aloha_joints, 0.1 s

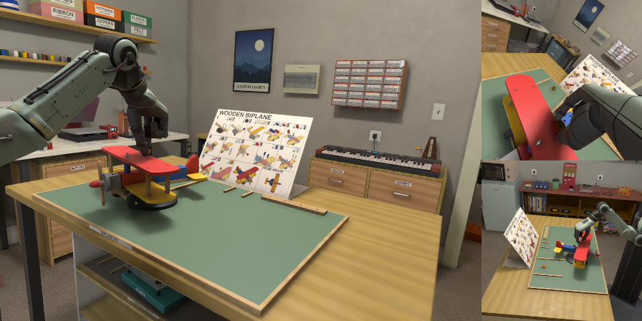R joints 61 0 129 12 -93 -14, 347 -353 172, 1 0 -100, 74 -67 1, 3, tips 9 41 148, 31 73 150, 8 54 85, -14 50 75. Torso joints 755. Base. Camera -495 -254 332, 89 -41 -22, -40 -91 5
[1.060, 0.000, 2.259, 0.202, -1.629, -0.241, 0.03, 0.009, 0.041, 0.148, 0.031, 0.073, 0.150, 0.008, 0.054, 0.085, -0.014, 0.050, 0.075, 0.755, 0.000, 0.000, 0.000]

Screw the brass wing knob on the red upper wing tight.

[1.060, 0.000, 2.259, 0.201, -1.629, -0.240, 0.00, 0.020, 0.045, 0.146, 0.025, 0.068, 0.148, 0.008, 0.054, 0.085, -0.014, 0.050, 0.074, 0.755, 0.000, 0.000, 0.000]
